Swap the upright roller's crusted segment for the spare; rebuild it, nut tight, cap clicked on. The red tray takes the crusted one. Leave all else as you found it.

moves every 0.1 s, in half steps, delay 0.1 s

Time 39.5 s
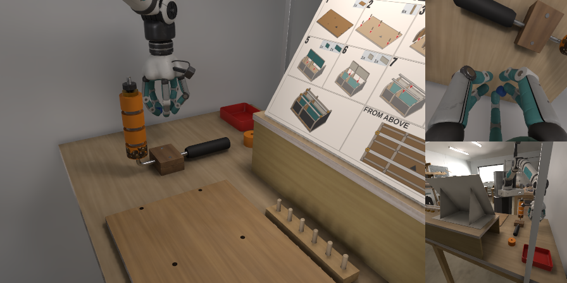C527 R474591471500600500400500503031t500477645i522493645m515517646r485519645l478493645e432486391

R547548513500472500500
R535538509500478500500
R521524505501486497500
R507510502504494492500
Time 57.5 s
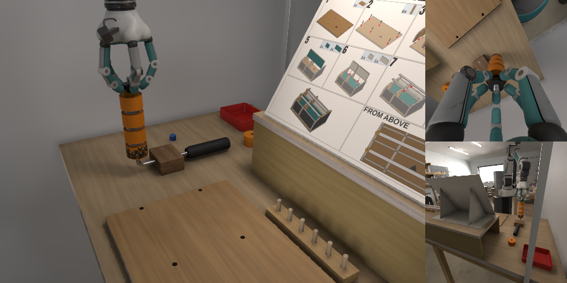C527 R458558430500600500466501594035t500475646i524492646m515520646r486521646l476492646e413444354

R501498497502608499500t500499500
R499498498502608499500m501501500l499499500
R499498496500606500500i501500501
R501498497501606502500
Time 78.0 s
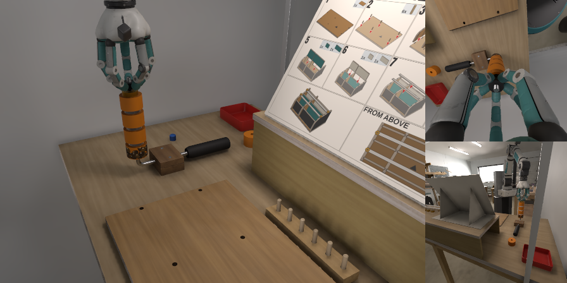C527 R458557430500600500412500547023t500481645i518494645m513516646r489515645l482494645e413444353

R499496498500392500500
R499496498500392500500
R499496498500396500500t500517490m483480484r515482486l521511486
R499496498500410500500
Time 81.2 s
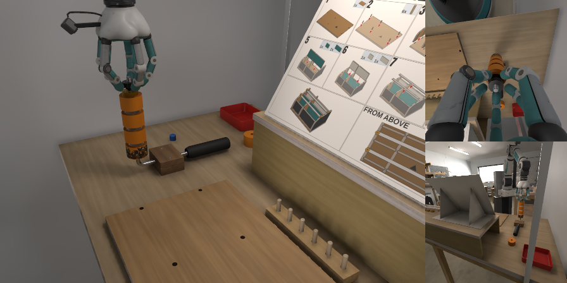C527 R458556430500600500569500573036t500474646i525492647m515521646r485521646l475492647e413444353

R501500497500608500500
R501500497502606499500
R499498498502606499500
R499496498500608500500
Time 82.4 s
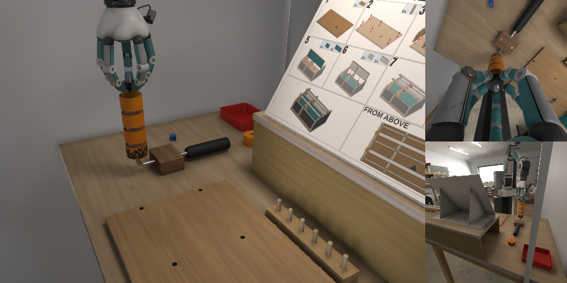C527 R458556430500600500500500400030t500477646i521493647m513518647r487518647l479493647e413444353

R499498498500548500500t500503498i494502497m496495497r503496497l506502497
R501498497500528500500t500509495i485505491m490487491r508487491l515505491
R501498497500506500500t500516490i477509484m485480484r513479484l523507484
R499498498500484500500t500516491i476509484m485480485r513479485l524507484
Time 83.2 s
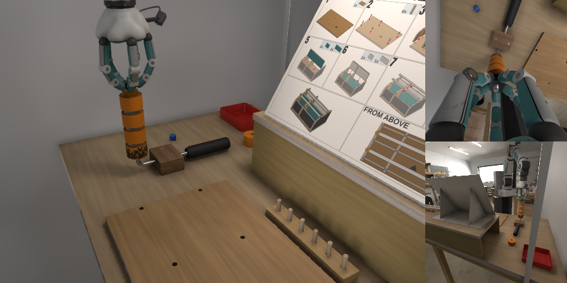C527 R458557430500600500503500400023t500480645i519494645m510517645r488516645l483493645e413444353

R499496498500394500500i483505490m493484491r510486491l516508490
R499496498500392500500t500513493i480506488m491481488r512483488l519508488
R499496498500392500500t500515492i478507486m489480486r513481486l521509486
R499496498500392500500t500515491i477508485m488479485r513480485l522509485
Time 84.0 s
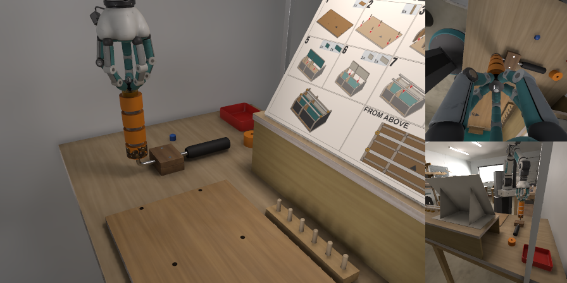C527 R458557429500600500600500505023t500480645i518494645m510516645r489516645l483494646e413444353

R499496498500392500500
R499496498500394500500
R499496498500394500500
R499496498500392500500m490479486l522510485
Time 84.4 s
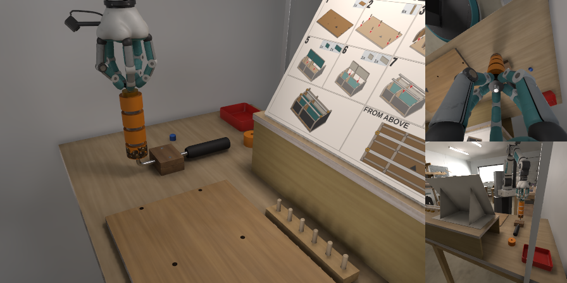C527 R458556429500600500566500575023t500480645i518494645m510516645r489516645l483494646e413443353

R499496498501392502500
R499496498501392502500
R499496498500394500500
R499496498500394500500
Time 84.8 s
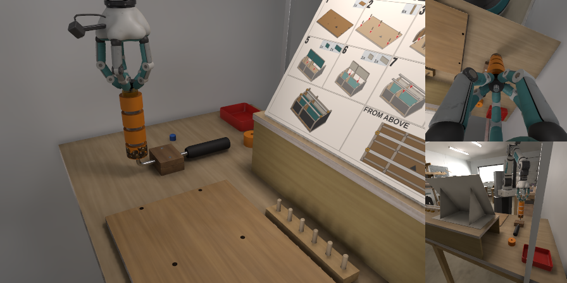C527 R458556429500600500492500600023t500480645i518494645m511516645r489516645l482494646e413443353

R499496498500392500500
R499496498500392500500i478509485m490479486r512479485
R499496498500392500500
R499496498500394500500
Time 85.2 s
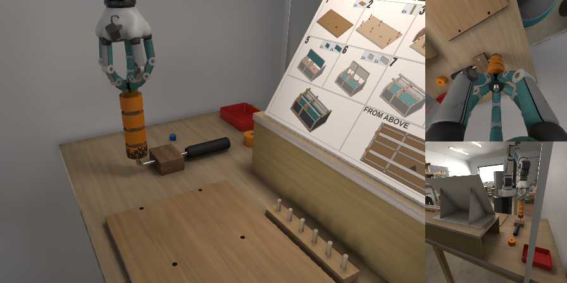C527 R458556430500600500423500564023t500480645i518494645m511516645r489516645l482494646e413444353

R499496498500394500500
R499496498500392500500
R499496498500392500500
R499496496500396500500
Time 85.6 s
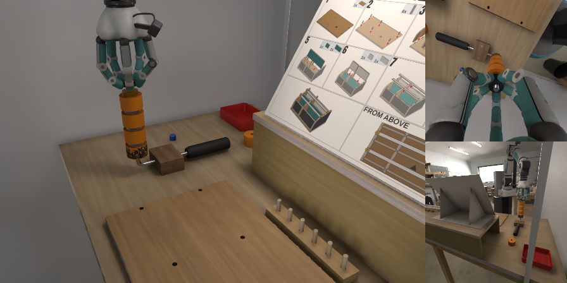C527 R458556430500600500401500489023t500480645i518494645m511516645r489516645l482494646e413443353

R499498498500410500500
R499498498500428500500
R501498497500450500500i478510485m491479487r511479486
R501498497500470500500
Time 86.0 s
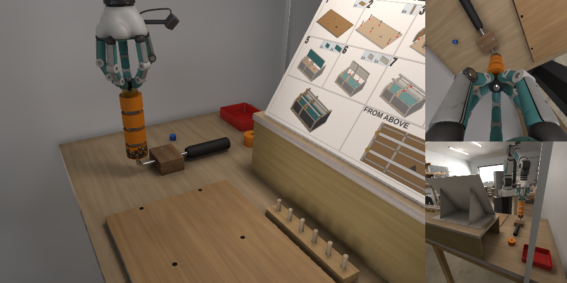C527 R458556430500600500425500434023t500480645i518493645m511516645r489516645l482494646e413443353

R501498497500486500500
hold
hold
hold
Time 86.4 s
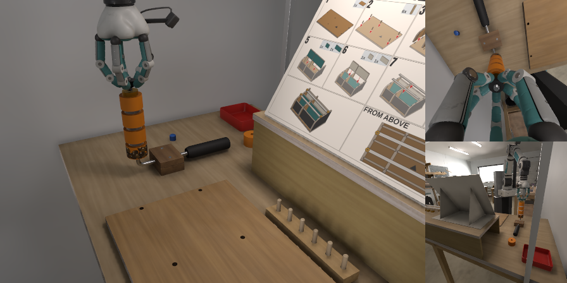C527 R458556430500600500432500427023t500480645i518493645m511516645r489516645l482495646e413443353

hold
R499500498r510478485l522509485
hold
R501500497
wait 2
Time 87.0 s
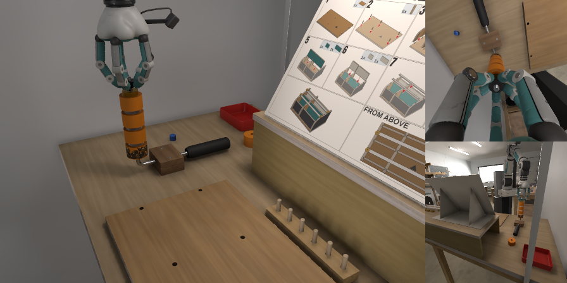C527 R458556430500600500432500427023t500480645i518493645m511516645r489516645l482494646e413443353

hold
R499498498501498502500t500508496i488506493m495489494r505488493l512505493
Rt500501500i499500500m500499500r500499500l501500500
R501498497500508500500t500499500i501500500m500501500r500501500l499500500
R501498497500522500500m501500500
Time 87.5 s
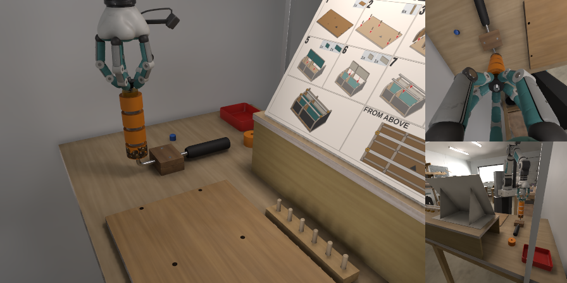C527 R458556430500600500431500428026t500479646i520493646m512517646r488517646l481494646e413444353

R499498498500542500500t500499499i500500499m501500499r500500499l500500499
R499500498500562500500i501500499m501500499r499500499l499500499
R499498498500580500500t500498499i502500499m501501499r498501499l498500499
R501498497500594500500t500498500m501501500r498501500l498500500
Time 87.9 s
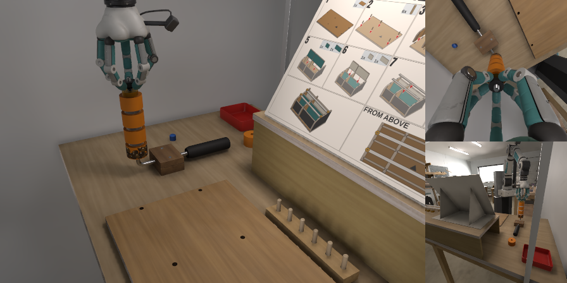C527 R458556430500600500407499464029t500477645i521492645m513518645r487518645l480493645e413444353

R501498497499602498500t500499500i501500500r499501500
R501498497499604498500t500499501i502499501m502502501r499502501l497499501
R499498498500604500500t500499501i503499501m502502501r499502501l497499501
R499498498502602499500t500498501m502502501l497499501
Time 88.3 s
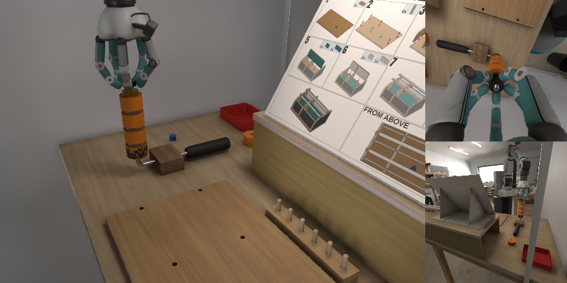C527 R458556430500600500408500539033t500475645i523492646m514519646r486520646l477493646e413444353

R499498498500602500500m501502501r499501501
R499498498500604500500t500499501r499501501
R501500497500604500500l499499500
R501500497500602500500
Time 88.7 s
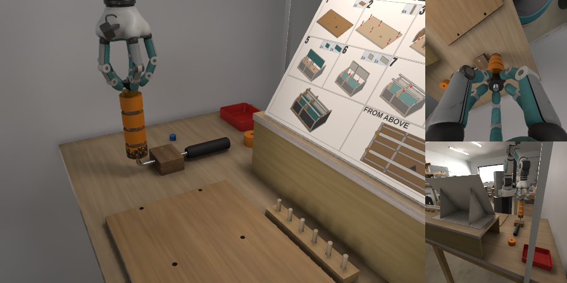C527 R458556430500600500461500592036t500474646i525492646m515521647r485521647l476492646e413443353

R501498497500602500500
R499498498500604500500
R499498498502604499500
R501498497502604499500
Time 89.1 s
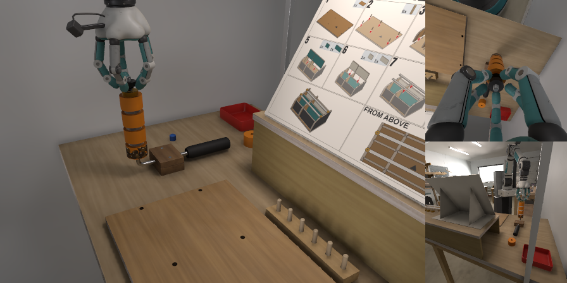C527 R458556430500600500536500593036t500474647i525492646m515521647r485521647l475492646e413443353

R501498497500602500500
R501498497500602500500t500502500i499501500m499498500r501498500l501501500
R499498498500604500500t500505500i496502500m497496500r503496500l504502500
R499498498500602500500t500505500r503496500
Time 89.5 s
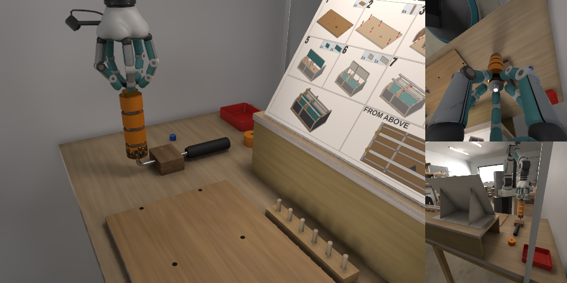C527 R458556430500600500591500542033t500476647i524492646m514520647r486520647l476492646e413443353

R499498498500588500500t500505500i496501500m497496500r503496500l505501500
R501498497500570500500i496501500m498497500r502497500l504501500
R501498497502548499500t500507497i492503496m494492495r506492495l509503496
R499500498502528499500t500513492i483506490m488484488r512484488l517506489
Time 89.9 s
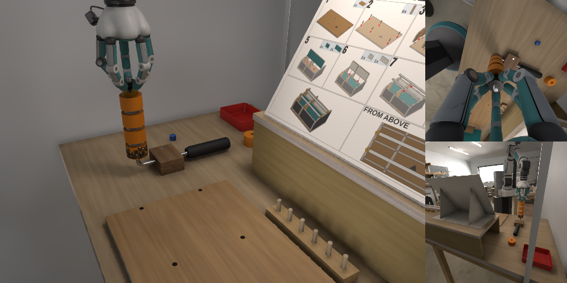C527 R458556430500600500599500489026t500479647i519494646m512517647r488517647l480494647e413443353

R499500498500506500500t500518489i479507486m485480484r514480484l522507485
R499498498500484500500r513480485
R499496498500460500500t500517490i479507487m486480485r513479485
R501496497500440500500
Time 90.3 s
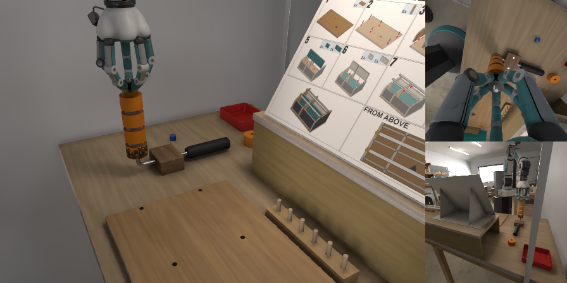C527 R458556430500600500600500499023t500480646i518495645m511517646r489516646l482493645e413443353

R501496497500422500500t500517490
R499496498500408500500i478504487m489477485r516482485l520511486
R499496498500402500500i478501487m491476485r517484486l518515487
R499498498500402500500
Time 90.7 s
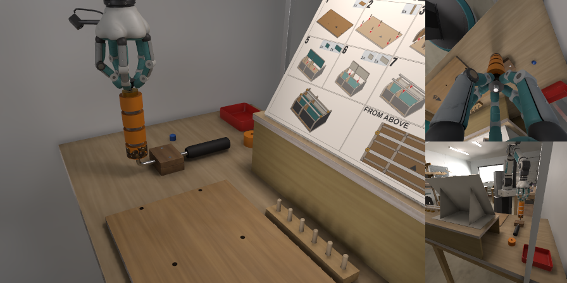C527 R458556430500600500580500560022t500481645i519496645m509517646r488514645l483492645e413443353

R499498498501402502500
R499498498501402502500
R499498498500402500500i477503486m489477484l518512487
R499498498500402500500
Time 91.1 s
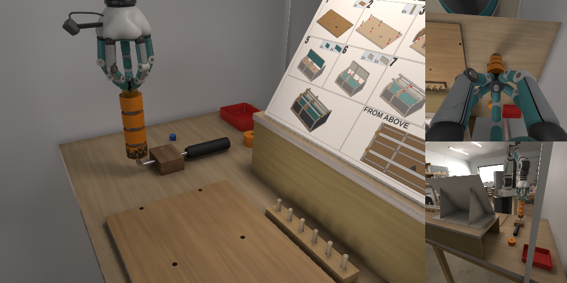C527 R458556430500600500520500598023t500481646i519494645m511516646r490515645l483493645e413443353

R499498498500402500500
R499498498500402500500
R499498498500402500500
R499498498500402500500
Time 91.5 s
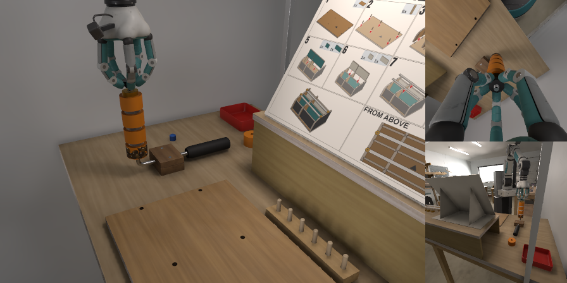C527 R458556430500600500449500586023t500481646i519494645m512516646r490515645l483494644e413443353

R499498496500402500500i476504485m489477483r513481486l517512488
R499498496500404500500
R499500496500414500500
R499500496500428500500
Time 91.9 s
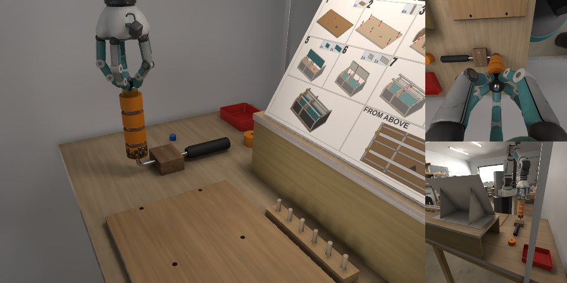C527 R458556430500600500406500533023t500481646i519494645m512516646r490515645l483494644e413443353

R499498496500450500500
R501498496500472500500
R501494496500488500500
R501492496
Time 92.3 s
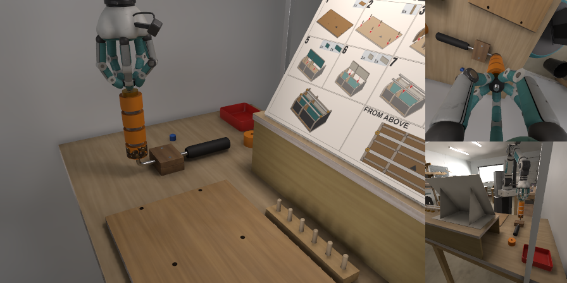C527 R458556430500600500400500508023t500481646i519494645m512516645r490515645l483494644e413443353

R501492497m489477484r512481486l516511489
hold
hold
hold
R501484496
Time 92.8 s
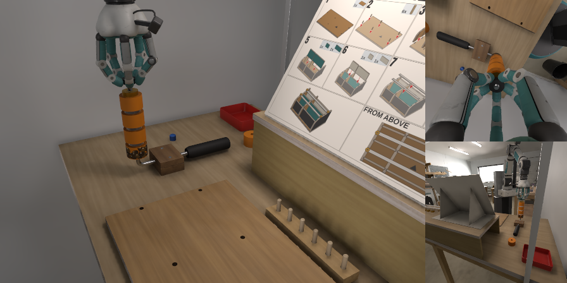C527 R458555430500600500400500508023t500481646i519494645m512516645r490515645l483494644e413443353

R499468496
R499462496
R499466498
R493478509500506500500t501518490m488477484r510481487
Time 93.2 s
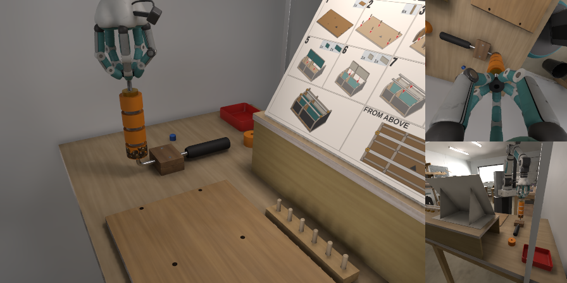C527 R458549429500600500400500508023t500480646i519493645m513516645r491515645l483494644e411442350

R484492521500512500500
R472508535500520500500
R465520544500528500500
R460530548502534499500t501518489i475505484l515510490
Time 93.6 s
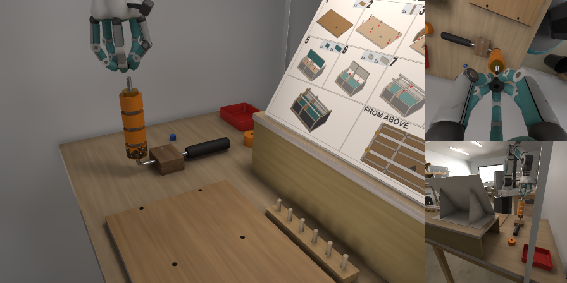C527 R454549435500600499402500520023t500480646i519493645m513515645r490515645l483494644e411444355

R460540548502536499500
R463548545501536502500
R468554541501534502500
R472560535502534499500t501518489i475506484
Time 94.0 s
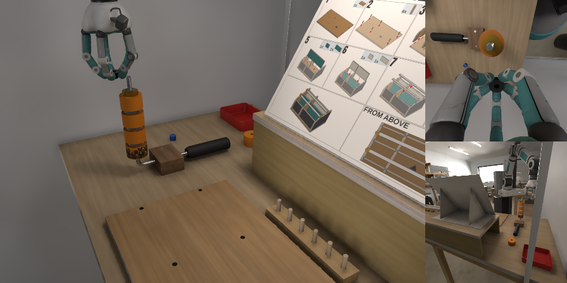C527 R445559446500600499411500545023t500480646i519493645m513516645r490515645l483494644e411449364

R474562533502536499500t501518489
R474564528500536500500t501518489
R476566528500536500500t501518489r510481487
R480568526502536499500t502518489
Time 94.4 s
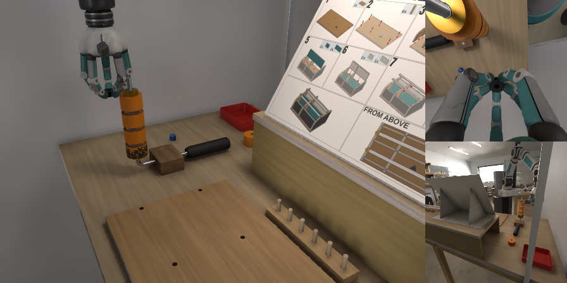C527 R439573453500600499426501567023t500480646i519493645m513516645r490515645l483494644e411455374

R481570524503536501500t502518489
R482570521503534501500t502518489m488476483r509481487
R485570518502534499500t502518489
R486572514500536500500t502518489l515510491
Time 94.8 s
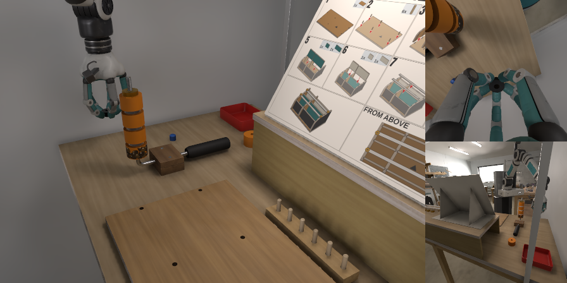C527 R435588459500600500446500584022t500480646i519494645m513516645r490515645l483494644e412464383

R490570512500534500500t502518489
R494560506502528499500t502518489
R497546503502522499500t502518489i475506483r509482488
R499532498500514500500t502518489
